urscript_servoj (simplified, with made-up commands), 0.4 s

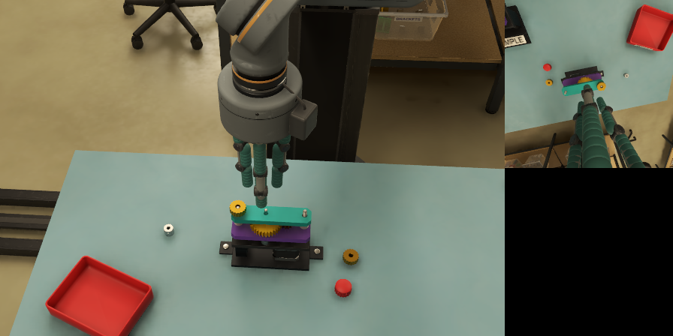R joints 16 -9 32 92 -18 66 -57, 602 -91 172, -1 0 -100, 53 -85 0, 33. Torso joints 817. Base. Camera 1155 -46 857, -65 -7 -76, -8 100 -2
servoj([0.2819, -0.1617, 0.5626, 1.6000, -0.3135, 1.1549, -0.9943])
rq_move(190)
set_torso([0.817])
set_base([0.000, 0.000, 0.0000])

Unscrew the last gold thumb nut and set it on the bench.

servoj([0.2917, -0.0849, 0.6376, 1.6493, -0.2673, 1.0006, -0.7133])
